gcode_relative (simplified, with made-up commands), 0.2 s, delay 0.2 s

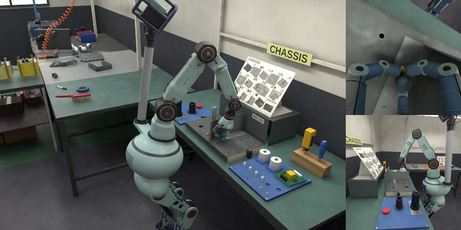R 297 -88 48, -18 15 -97, 9 99 13, 12, tips 0 -14 132, 13 6 132, -12 6 132. Base. Camera -631 -1295 961, 40 80 -45, 90 -44 0

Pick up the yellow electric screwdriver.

G91 G1 X1.5 Y-1.4 Z7.8 A0.0 B0.0 C0.0 S12.8
